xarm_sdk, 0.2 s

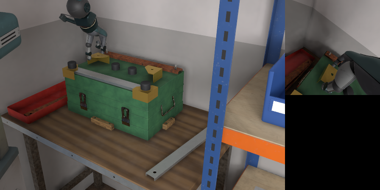R 568 -172 210, 4 13 -99, 85 -52 -3, 38, tips 15 10 124, 15 81 126, 6 44 65. Base. Camera -583 -465 634, 88 9 -46, 9 -100 -1
arm.set_servo_cartesian([568.3, -171.7, 209.8, -178.0, -7.6, 58.3])
arm.set_gripper_position(333)
arm.move_thumb(15.0, 10.0, 124.4)
arm.move_index(15.2, 81.4, 125.7)
arm.move_middle(6.2, 43.7, 65.2)
base.move(0.0, 0.0, 0.0)

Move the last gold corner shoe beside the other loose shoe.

arm.set_servo_cartesian([567.8, -172.6, 206.1, -178.0, -7.7, 58.4])
arm.set_gripper_position(172)
arm.move_thumb(15.1, 15.1, 124.2)
arm.move_index(15.7, 75.0, 125.4)
arm.move_middle(6.2, 43.7, 65.1)
